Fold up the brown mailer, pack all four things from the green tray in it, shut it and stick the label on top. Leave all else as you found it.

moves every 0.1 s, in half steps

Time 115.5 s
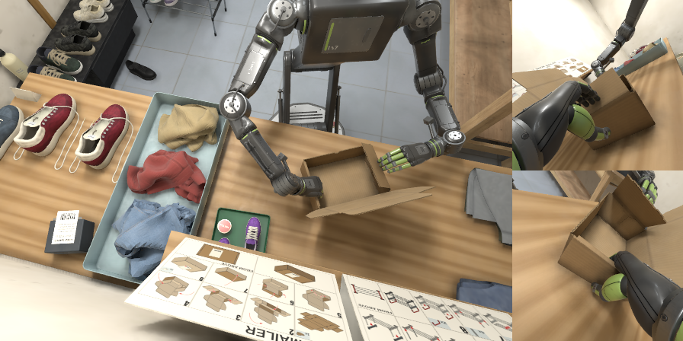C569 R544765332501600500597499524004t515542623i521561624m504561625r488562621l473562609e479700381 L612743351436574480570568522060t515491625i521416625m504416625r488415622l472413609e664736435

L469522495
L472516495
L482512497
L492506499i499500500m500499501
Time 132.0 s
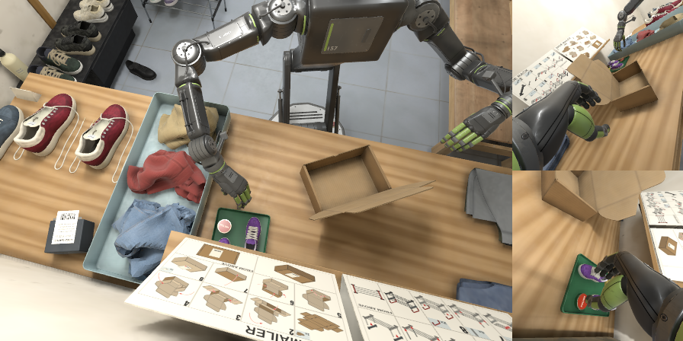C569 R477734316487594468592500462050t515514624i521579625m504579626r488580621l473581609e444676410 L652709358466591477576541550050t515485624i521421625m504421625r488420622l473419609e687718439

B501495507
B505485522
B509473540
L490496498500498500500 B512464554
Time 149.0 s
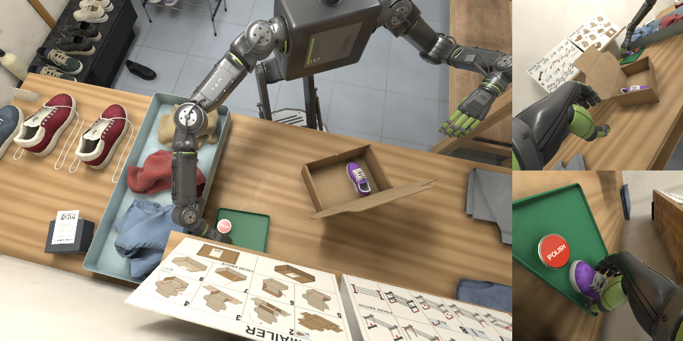C569 R465760270492586449599500485058t515510624i521583626m504584625r487584622l473585610e447690365 L652709370472591469562541567050t515485624i521421625m504421625r488420622l473419609e666718456

Rt500512500i500489500m500488500r500488500
Rt500511500i500488500m500488500r500488500l500490500
R501496501t500497500i500491500m500488500r500488500l500488500
Rt500499500i500499500m500498500r500495500l500494500
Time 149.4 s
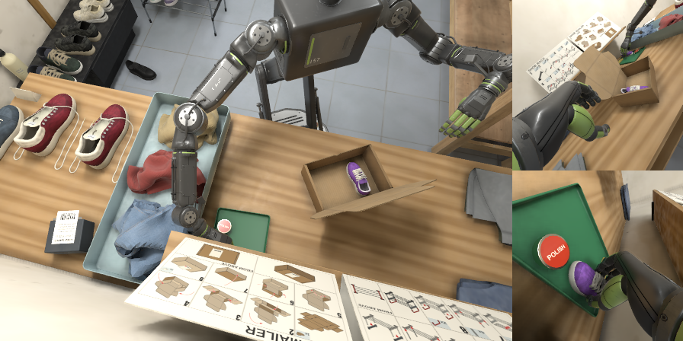C569 R465760270492586449599500485042t515514625i521573626m504570626r487568622l472571609e447690365 L652709370472591469562541567050t515485624i521421625m504421625r488420621l473419609e666718456

Rt501507499i500498499m500502499
Rt501516498i500498499
Rt501517497i500495498m500500499
Rt501513498i500493499m500497500
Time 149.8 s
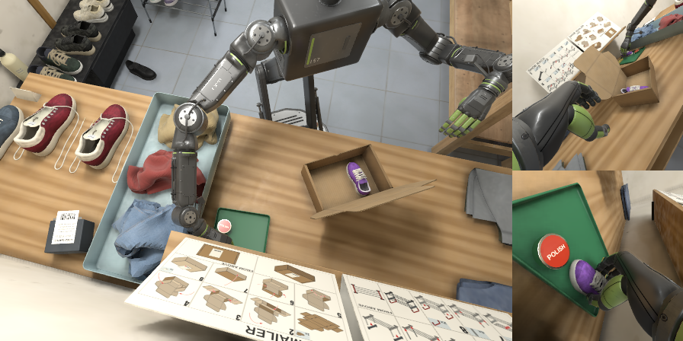C569 R465760270492586449599500485040t515520624i521576625m504574625r487570622l472571609e447690365 L652709370472591469562541567050t515485624i521421625m504421625r488420622l473419609e666718456

Rt500513498i500489498m500494499r500497499l500498500
Rr500496499
Rl500498500
R500494503t500514498
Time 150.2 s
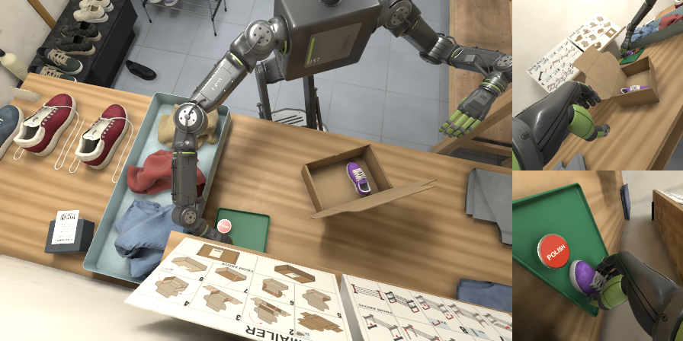C569 R465760270492586449599500485038t515519624i521573625m504572625r487568621l472570609e447690365 L652709370472591469562541567050t515485624i521421625m504421625r488420622l473419609e666718456

R502484511
R503470521
R506452534
R510434545
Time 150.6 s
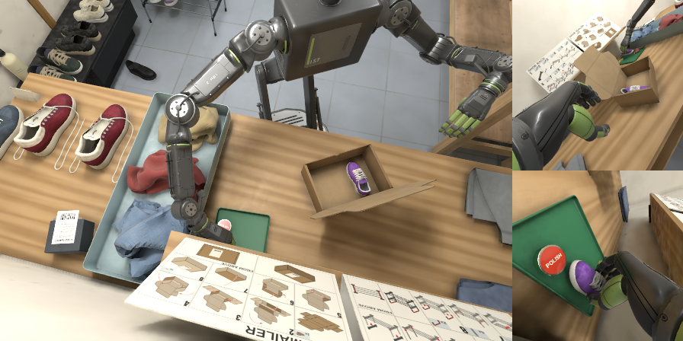C569 R466753275492586449599501485037t515520624i521573625m504572625r487568621l472569609e441686369 L652709369472591469562541567050t515485624i521421625m504421625r488420622l473419609e666718456

R512420553
R515418559
R521430569500498500500
R532446578
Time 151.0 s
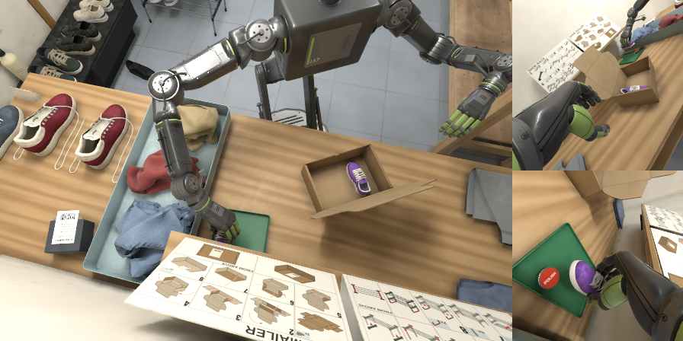C569 R469739286492585449599501485037t515520624i521573625m504572625r487568621l472569609e430676382 L652709370472591469562541567050t515485624i521421625m504421625r488420621l473419609e666718456

R553470581501494499500
R573488580501490499500
R585498569500488500500
R591498561500488500500
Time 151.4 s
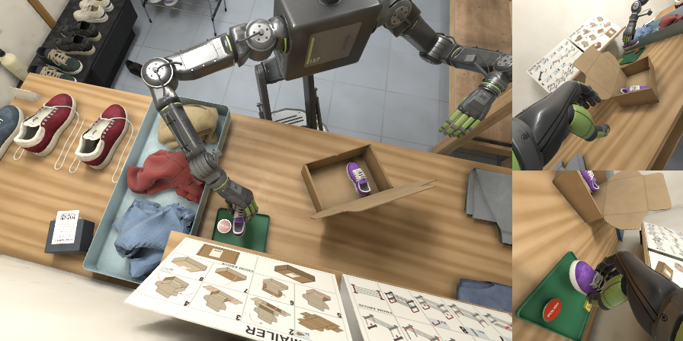C569 R485735304496585448600501492037t515520624i521573625m504572625r487568621l472569609e426673390 L652709370472591469562541567050t515485624i521421625m504421625r488420621l473419609e666718456

R596498557501488499500
R597498553501486499500
R598498550500486500500e513506470
R598498547500486500500e518506463
